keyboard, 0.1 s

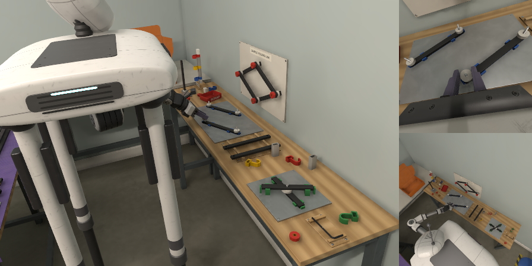R -34 676 1462, 73 64 26, 33 0 -94, 27. Base. Camera 723, -4 47 88, 100 9 0

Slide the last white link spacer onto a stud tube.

> d1 f4 x27
